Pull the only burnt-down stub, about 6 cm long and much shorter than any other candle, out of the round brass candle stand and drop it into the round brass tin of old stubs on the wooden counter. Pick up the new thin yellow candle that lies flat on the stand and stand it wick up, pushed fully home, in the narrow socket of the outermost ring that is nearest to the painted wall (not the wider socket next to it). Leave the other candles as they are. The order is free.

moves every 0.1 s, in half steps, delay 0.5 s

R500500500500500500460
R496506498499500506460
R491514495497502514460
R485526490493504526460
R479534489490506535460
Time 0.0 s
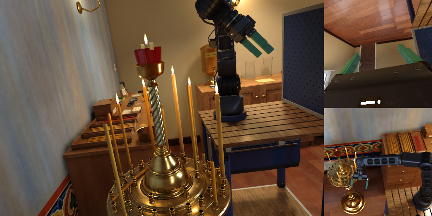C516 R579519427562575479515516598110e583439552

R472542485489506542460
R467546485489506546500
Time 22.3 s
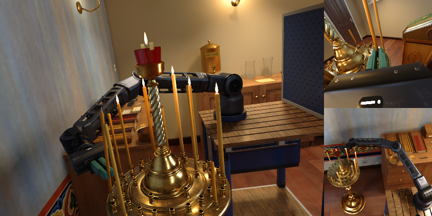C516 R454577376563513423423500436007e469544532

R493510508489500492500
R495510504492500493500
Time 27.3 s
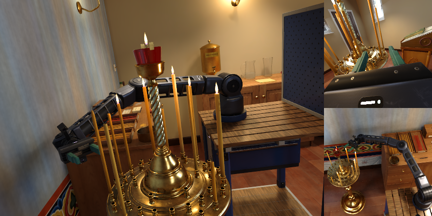C516 R435573400563491423423500437060e462555550

done
